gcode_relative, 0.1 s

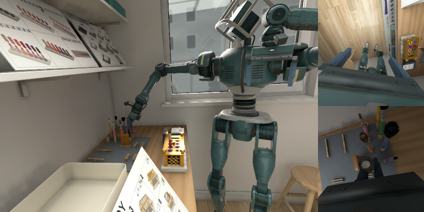R 338 -651 125, 19 -46 -87, -92 -38 0, 15. L 402 112 432, 0 0 -100, 0 -100 0, 110. Base. Camera 1093 108 517, -81 -54 -24, -54 84 -6

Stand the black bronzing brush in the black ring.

T1 G91 G1 X0.0 Y0.0 Z10.0 A0.0 B0.0 C0.0 S0.3
